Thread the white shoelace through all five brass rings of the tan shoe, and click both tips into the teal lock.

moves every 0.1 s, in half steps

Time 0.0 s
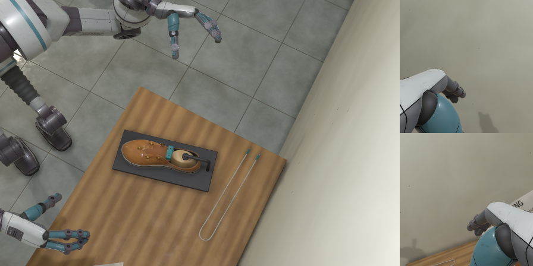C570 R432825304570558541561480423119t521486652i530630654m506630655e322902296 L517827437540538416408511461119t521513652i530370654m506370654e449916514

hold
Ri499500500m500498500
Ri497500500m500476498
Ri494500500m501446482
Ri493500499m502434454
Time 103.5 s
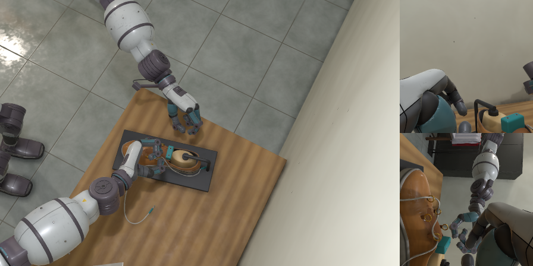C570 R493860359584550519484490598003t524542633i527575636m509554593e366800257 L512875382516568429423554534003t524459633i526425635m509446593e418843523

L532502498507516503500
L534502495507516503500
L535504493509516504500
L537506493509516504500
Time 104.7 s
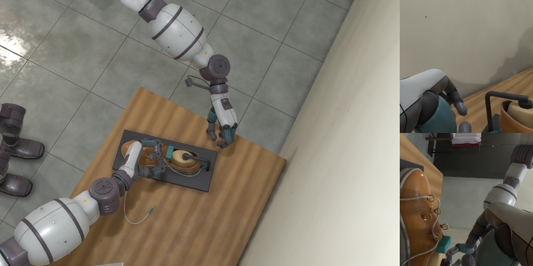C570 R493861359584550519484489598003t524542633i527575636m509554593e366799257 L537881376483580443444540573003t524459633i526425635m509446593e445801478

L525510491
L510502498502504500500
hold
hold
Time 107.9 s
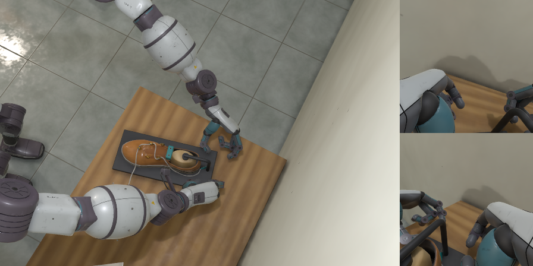C570 R526889345506587549600495496007t524539633i527578635m509554593e407777298 L539892370480558421403499524036t522481642i523403643m509446593e445807479

R506502499e501502504 L501498496
R500504498500502502500e498500500
hold
hold
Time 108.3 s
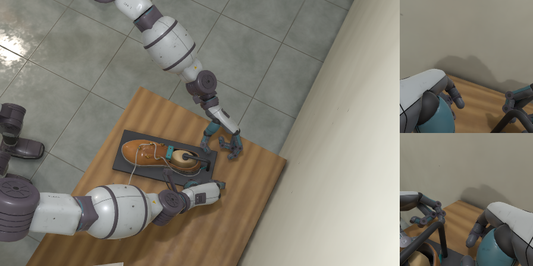C570 R527889345505587549600497495007t524539633i527578635m509554593e407778298 L539891370480557420403499523036t522481642i523403643m509446593e444807478

hold
hold
R500502500
hold
hold
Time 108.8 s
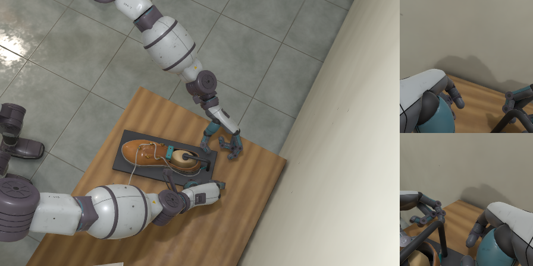C570 R526890345505587549600497495007t524539633i527578635m509554593e407778298 L539892370480557421403499523036t522481642i523403643m509446593e445807478

hold
L504500499t499504505i499497505
L506500499t500505509i499493511
L510500498t497507510i500495509
L512500498t497509506i500492505
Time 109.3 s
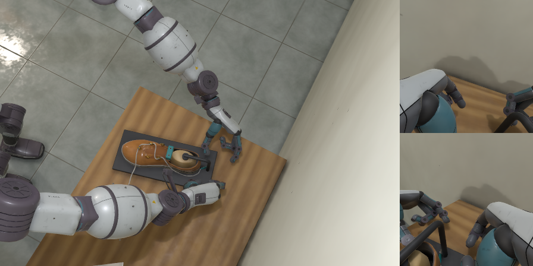C570 R526890345505587549600497495007t524539633i527578635m509554593e407778298 L540891369480557421403499523047t520488652i522396654m509446593e445807477

L514500497t498510503i500490501
L514500497t501511501i500488501
L514500497t503513500i500488500
L514498499500498500500t502513500i500490500
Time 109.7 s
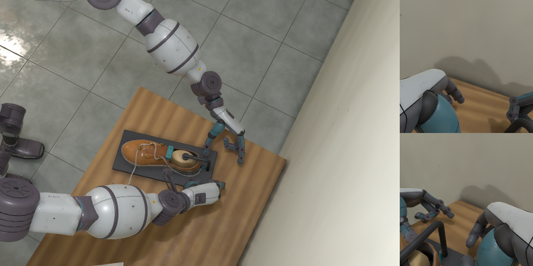C570 R526890345505587549600497495007t524539633i527578635m509554593e407778298 L543891369480557421403499523070t521503653i521380655m509446593e445808473

L514498497t501512499i500490498
L514500497t500508498i500493498
L512500498t500504499
L514500497
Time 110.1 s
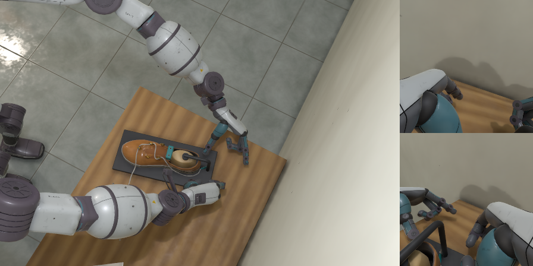C570 R526890345505587549600497495007t524539633i527578635m509554593e407778298 L546891369481557420403499523084t521513652i521371653m509446593e445809470

L511500496
L507502495
L503506493
L500506492
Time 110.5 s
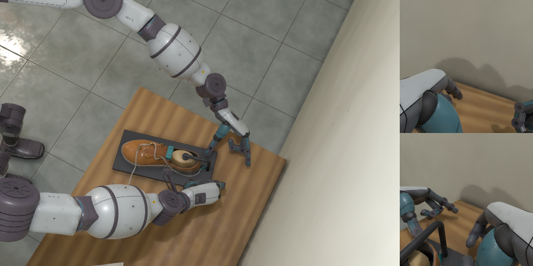C570 R526890345505587549600497495007t524539633i527578635m509554593e407778298 L547892367481557420403499523085t521514652i521371653m509446593e445810467

L498508490
L498508490
L496508491
L496508491
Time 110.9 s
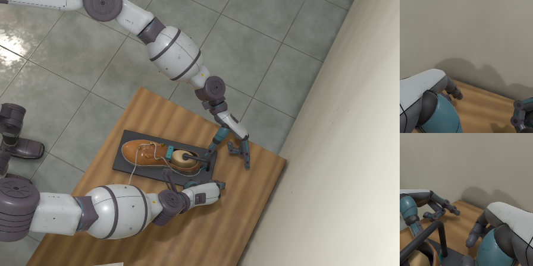C570 R526890345505587549600497495007t524539633i527578635m509554593e407778298 L546893365481557420403499523085t521514652i521371653m509446593e445812466

L498506490
L498506490
L498506490
L498504492
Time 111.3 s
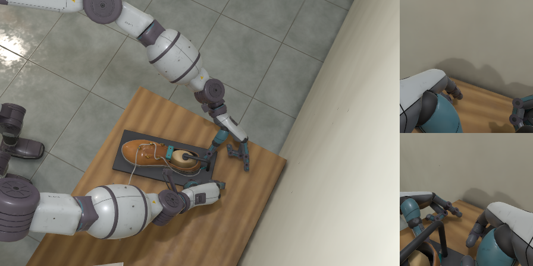C570 R526890345505587549600497495007t524539633i527578635m509554593e407778298 L546895364481557420403499523085t521514652i521371653m509446593e445813464

L499502496
hold
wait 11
L500504498
L499506496
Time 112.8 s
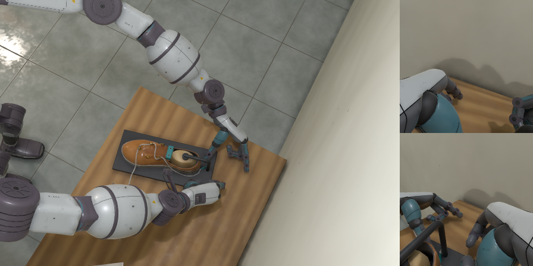C570 R526890345505587549600497495007t524539633i527578635m509554593e407778298 L546895363481557420403499523085t521514652i521371653m509446593e444813464

L497510495
L497508495
L497510495
L497510495
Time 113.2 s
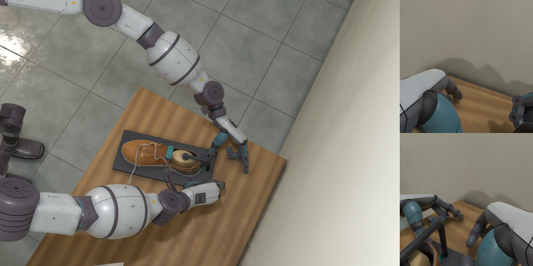C570 R526889345505587549600497495007t524539633i527578635m509554593e407778298 L546896362480557420403498523085t523514652i521371653m509446593e444814463

hold
Lt498500500
Lt497500500
Lt496500500
hold
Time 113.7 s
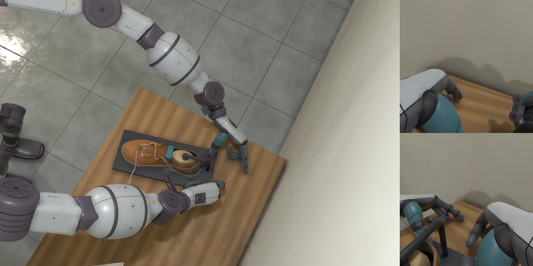C570 R526890345505587549600497495007t524539633i527578635m509554593e407778298 L546896362480557421403498523085t523514652i521371653m509446593e444815462

hold
L499506496t495500499
hold
hold
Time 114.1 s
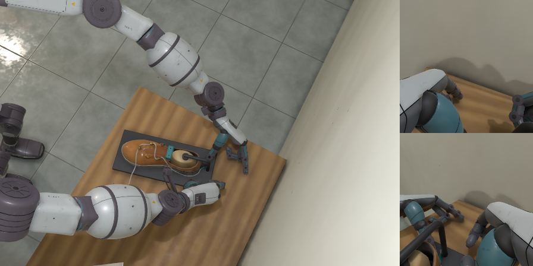C570 R526890345505587549600497495007t524539633i527578635m509554593e407778298 L546897362480557421403498523085t523513652i521371653m509446593e444815462

hold
Lt495501500
hold
hold
L497502496t494500499
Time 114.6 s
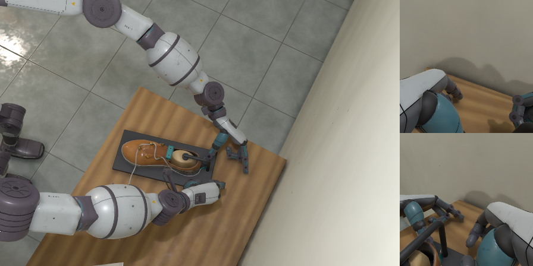C570 R526889345505587549600497495007t524539633i527578635m509554593e407778298 L546896362480557421403498523085t523514652i521371653m509446593e444815462

L497498495
L496498493
L498500490t496501499
L497502486t498501499
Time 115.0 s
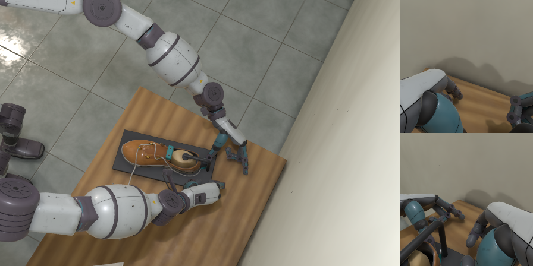C570 R526890345505587549600497495007t524539633i527578635m509554593e407778298 L545896361480557421403498523085t518513651i521371653m509446593e444814462

L495502485
L495504483t499501499
L495502483t499502499
L497502484t500503498
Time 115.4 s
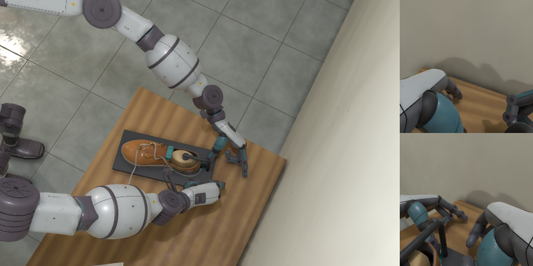C570 R526890345505587549600497495007t524539633i527578635m509554593e407778298 L545896359480557421403498523087t517516650i521371653m509446593e444814461

L495502485t501502499
L495504483t503502499
L493504483t504503500
Lt506504499
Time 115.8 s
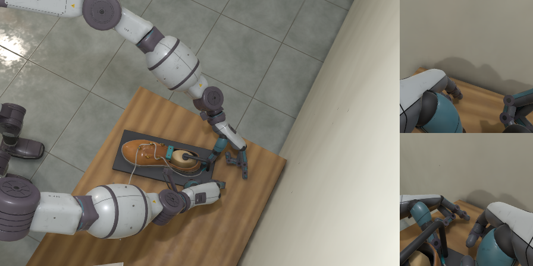C570 R527890345505587549600497495007t524539633i527578635m509554593e407778299 L545895357480558421403498523087t516516649i521371653m509446593e444814459

L494504489t507504500
Lt508504499
Lt509504499
Lt510503499
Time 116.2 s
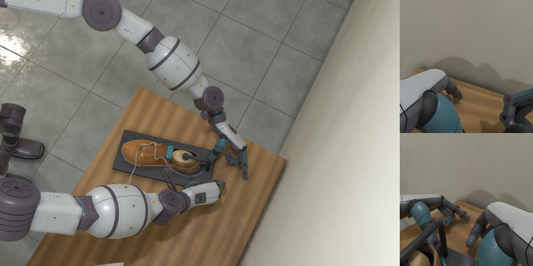C570 R527890345505587549600497495007t524539633i527578635m509554593e407778299 L545896357479558421403498524087t517516649i521371653m509446593e444814459

Lt510504499
Lt510504499
Lt511504499
hold
Lt511505499
Lt512505499
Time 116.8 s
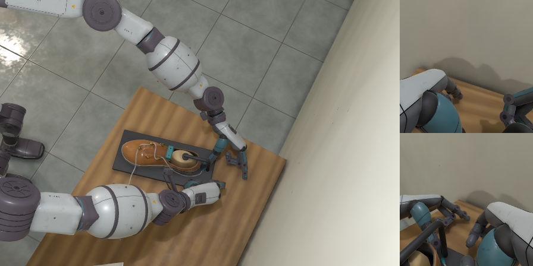C570 R527890345505587549600497495007t524539633i527578635m509554593e407778298 L545896357479558421403499525087t519516649i521371653m509446593e444815459

hold
L494502491t513504499
L495500495
L496500503
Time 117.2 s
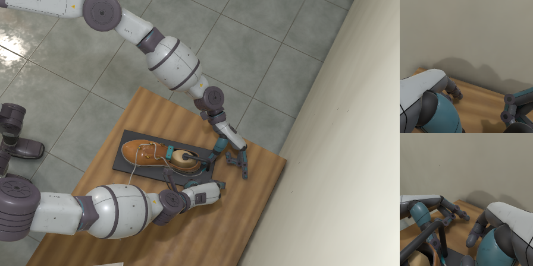C570 R527890345505587549600497495007t524539633i527578635m509554593e407778298 L545896357479558421403499525088t521516650i521371653m509446593e444815459

L498498511t512503499
L499498515t510504498
L502496518t507505498
L501498514t503505498
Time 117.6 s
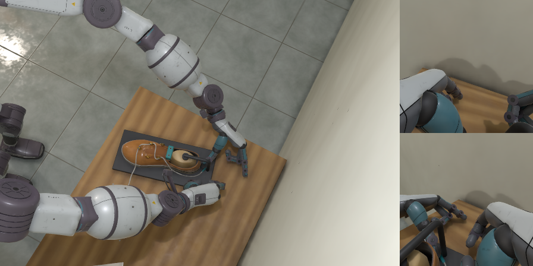C570 R526890345505587549600497495007t524539633i527578635m509554593e407778298 L545896360481557421403499523086t532515651i521371653m509446593e444814462

Lt499505498
L499500504t497504498
L500500502t495503499
L500500502
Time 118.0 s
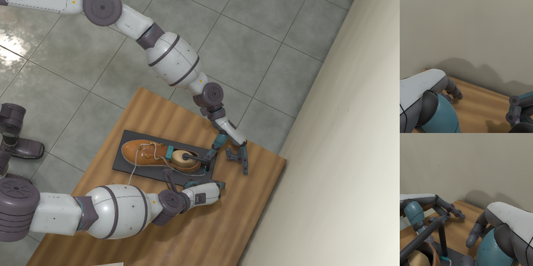C570 R526890345505587549600497495007t524539633i527578635m509554593e407778298 L545896361481557420403499523088t531517650i521371653m509446593e444814463

Lt493502499
Lt493501499
Lt494501499
Lt499498502
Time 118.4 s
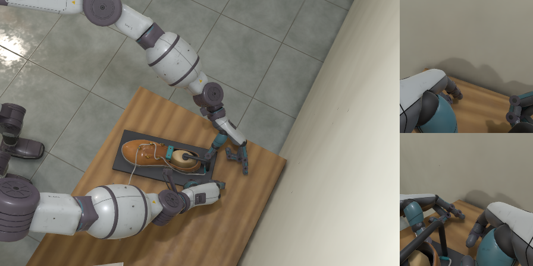C570 R526890345505587549600497495007t524539633i527578635m509554593e407778298 L545896361481557420403499523089t523518649i521371653m509446593e444814463

Lt498496503
Lt500497502
Lt498498501
hold
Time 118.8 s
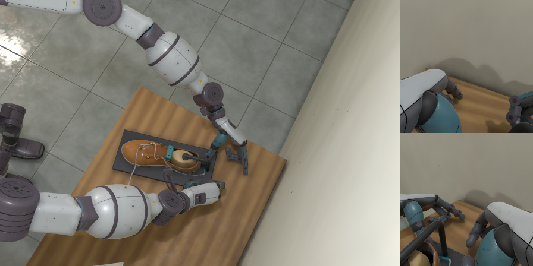C570 R526890345505587549600497495007t524539633i527578635m509554593e407778298 L545896361481557420403499523086t522515652i521371653m509446593e444814463

hold
hold
hold
hold
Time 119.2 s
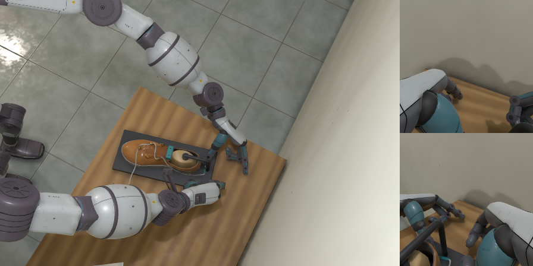C570 R526890345505587549600497495007t524539633i527578635m509554593e407778298 L545895361481557420403499523085t521514652i521371653m509446593e444814463

Lt499499500
hold
hold
Lt500499501
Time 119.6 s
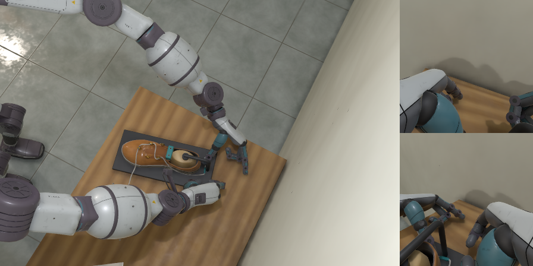C570 R526890345505587549600497495007t524539633i527578635m509554593e407778298 L545895361481557420403499523085t521514651i521371653m509446593e444814463

hold
hold
hold
hold
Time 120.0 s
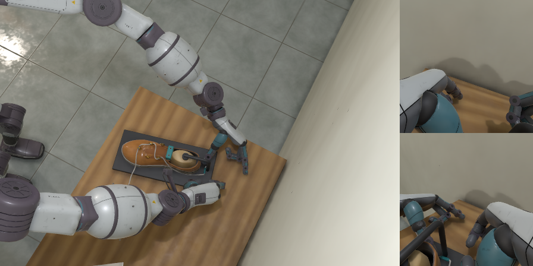C570 R526890345505587549600497495007t524539633i527578635m509554593e407778298 L545895361481557420403499523085t522513652i521371653m509446593e444814463

hold
hold
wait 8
Lt499500500
hold
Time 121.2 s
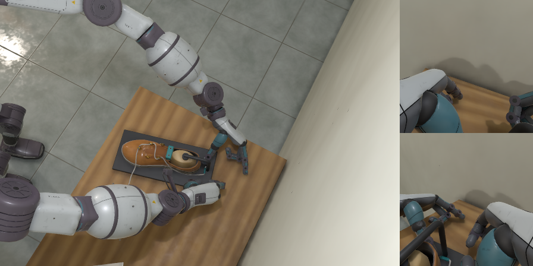C570 R526890345505587549600497495007t524539633i527578635m509554593e407778298 L545896361481557420403499523085t521514652i521371653m509446593e444814463

hold
hold
hold
Lt500501500
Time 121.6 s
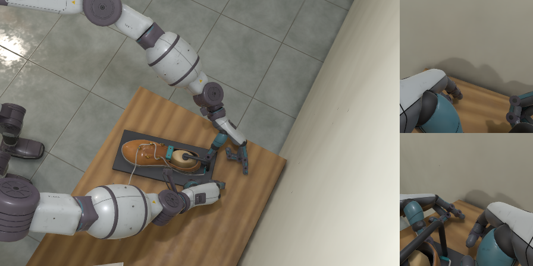C570 R526890345505587549600497495007t524539633i527578635m509554593e407778298 L545896361481557420403499523085t521514652i521371653m509446593e444814463

hold
L499500496
L498500492t500499500
L498500488
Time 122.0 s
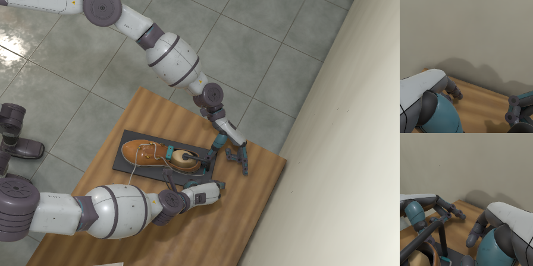C570 R526890345505587549600497495007t524539633i527578635m509554593e407778298 L545895360481557420403499523086t521515651i521371653m509446593e444814463

L498500488
L498500488
L498500488
L498500488
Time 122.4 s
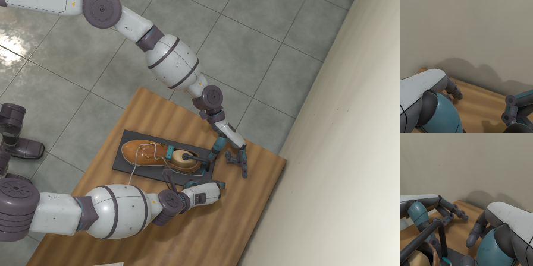C570 R526890345505587549600497495007t524539633i527578635m509554593e407778298 L545895358481557420403499523085t521514651i521371653m509446593e444814461

L496500489
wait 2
Lt501500500
hold
Lt501499500
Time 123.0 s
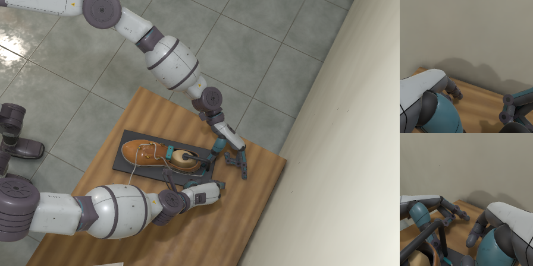C570 R526890345505587549600497495007t524539633i527578635m509554593e407778298 L544896357481557420403499523085t521514651i521371653m509446593e444814461

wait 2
Lt501499500
hold
Lt501501499
Lt501503498
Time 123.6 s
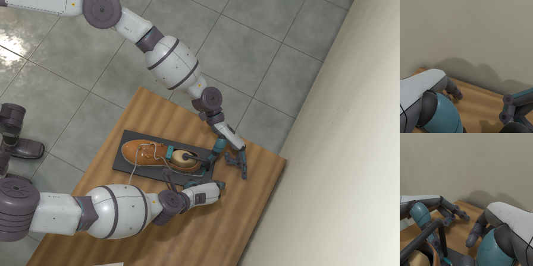C570 R526890345505587549600497495007t524539633i527578635m509554593e407778298 L544895357481557420403499523085t521514651i521371653m509446593e444814461

Lt501505498
L500500498
L499500494
L496500491
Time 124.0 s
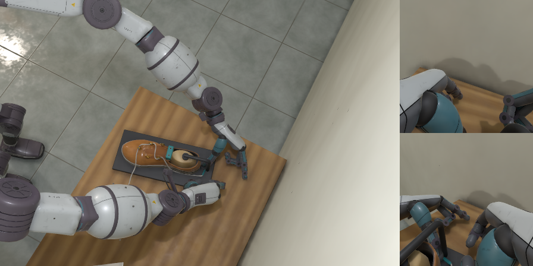C570 R526890345505587549600497495007t524539633i527578635m509554593e407778298 L545895357481557420403499522086t521515650i521371653m509446593e444814460

L496502489
L493502485
L493504483
R500500498 L493504483
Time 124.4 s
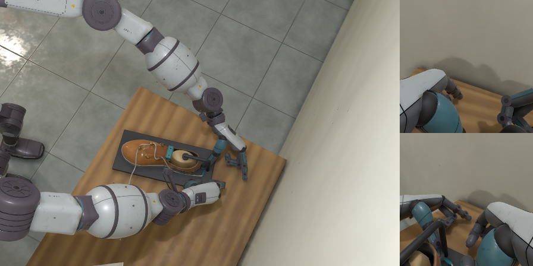C570 R527890346505587549600497495007t524539633i527578635m509554593e407778299 L544895356480557420403499523087t518516650i521371653m509446593e444814459

Lt505503499
L493504485
Lt506504499
Lt507504499
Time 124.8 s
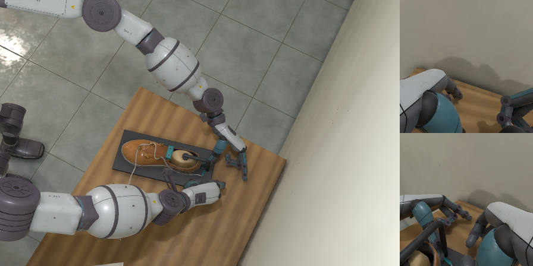C570 R526890345505587549600497495007t524539633i527578635m509554593e407778298 L544895356480557421403499524087t518516649i521371653m509446593e444814458

Lt508504499
hold
Lt509504499
Lt509504499
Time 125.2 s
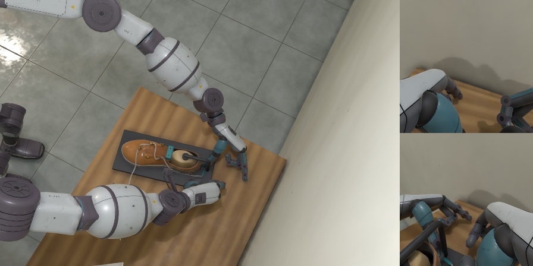C570 R527890345505587549600497495007t524539633i527578635m509554593e407778298 L545895356480557421403499524088t518517649i521371653m509446593e444814458

Lt510504499
Lt510503499
Lt510503499
Lt510503499
Lt510504499
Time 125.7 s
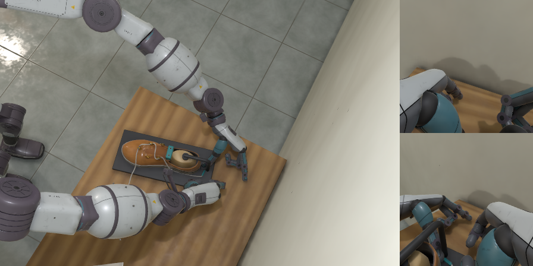C570 R527890345505587549600497495007t524539633i527578635m509554593e407778298 L544895356480558421403499524088t519516650i521371653m509446593e444815458

L492502489t511503499
L495500493t511504499
L496496501t511504499
L497492507t511504499
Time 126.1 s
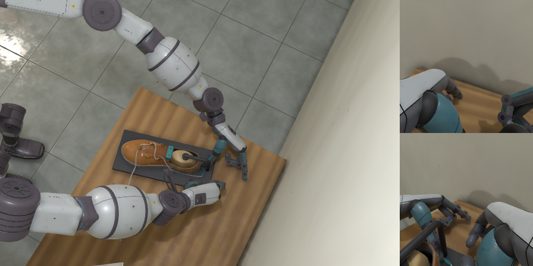C570 R527890345505587549600497495007t524539633i527578635m509554593e407778298 L544895356480558421403499524087t522516650i521371653m509446593e444814459

L500488512
L504486520
L505484525t506504498
L507484533t499498501i500508502
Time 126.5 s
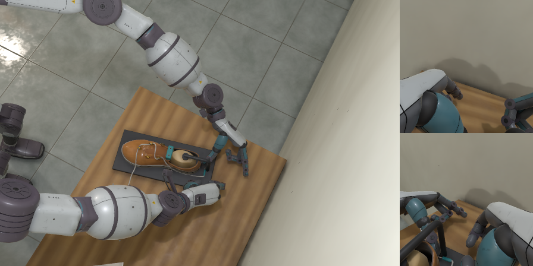C570 R526890345505587549600497495007t524539633i527578635m509554593e407778298 L545893360481557420403499523087t531516650i521371653m509446593e445813463

L510482541t493496502i500511502
L513480546t492494502i500510501
L513480544t494497501i500506500
L512482538t497499500i500505500
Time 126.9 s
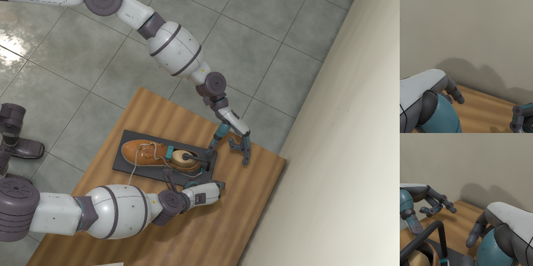C570 R526890345505587549600497495007t524539633i527578635m509554593e407778298 L548889369481557420403499522075t522511653i522384654m509446593e445809469

L507488523t499494501i500504501
Lt500498500i500502500
Lt500496500
Lt500496500
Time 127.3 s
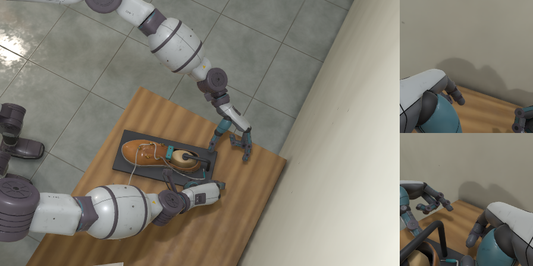C570 R526890345505587549600497495007t524539633i527578635m509554593e407778298 L548888371481557420403499523069t522506653i522387655m509446593e445808470

Lt500495500
Lt500495500
Lt500496500
Lt500499500i500501500
